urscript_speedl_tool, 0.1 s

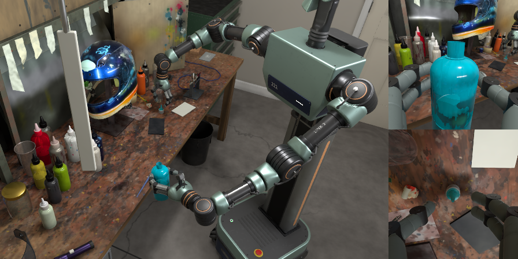R -101 1021 1520, 0 100 0, 84 0 -55, 50, tips 0 -34 145, 12 33 147, -12 33 147. L -55 899 860, -66 10 74, 75 0 66, 55, tips 0 37 145, 12 -34 146, -12 -34 146. Camera 1845, 5 62 78, 100 -7 0

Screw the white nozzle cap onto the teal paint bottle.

speedl(in_tool([-0.001, 0.003, 0.005, 0.00, 0.00, 0.00]), a=5) # right
rq_move(153) # right
set_thumb([0.000, 0.000, 0.000]) # right
set_index([0.000, 0.000, 0.000]) # right
set_middle([0.000, 0.000, 0.000]) # right
speedl(in_tool([0.000, 0.000, 0.000, 0.00, 0.00, 0.00]), a=5) # left
rq_move(175) # left
set_thumb([0.000, 0.000, 0.000]) # left
set_index([0.000, 0.000, 0.000]) # left
set_middle([0.000, 0.000, 0.000]) # left
